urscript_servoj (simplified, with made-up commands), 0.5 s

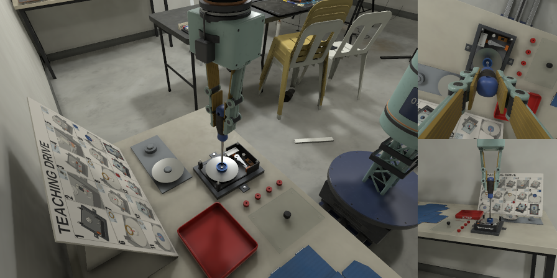R joints 12 45 83 0 52 -22, 903 -181 988, 0 0 -100, -18 98 0, 30. Torso joints 130. Base. Camera 1180 197 1360, -39 -62 -68, -84 55 -3
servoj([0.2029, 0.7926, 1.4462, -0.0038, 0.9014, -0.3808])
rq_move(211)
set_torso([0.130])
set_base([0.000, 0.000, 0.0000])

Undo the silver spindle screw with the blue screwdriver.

servoj([0.2046, 0.7929, 1.4468, 0.0054, 0.8990, 0.4266])
rq_move(224)
set_base([0.000, 0.000, -0.0002])
